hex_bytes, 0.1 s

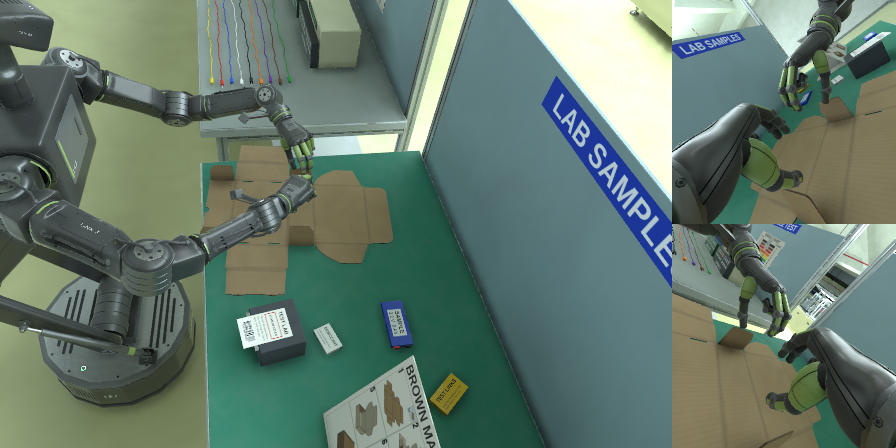R -3 993 908, 25 87 43, 41 -50 77, 54, tips 15 11 125, 24 80 125, 6 80 125, -10 40 66, -21 39 59. L -8 996 1028, 31 85 -42, -50 52 69, 56, tips 15 -8 125, 24 -80 125, 6 -80 125, -10 -40 66, -21 -39 60. Base. Camera 1117, 7 77 64, 100 -10 0

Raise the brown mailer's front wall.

8E57E281B92D84E7335817F77CC8038008428018008428008008008008008008008B18FE75673C8598977447FE7F4800800800800800800800800800800800800800800800800
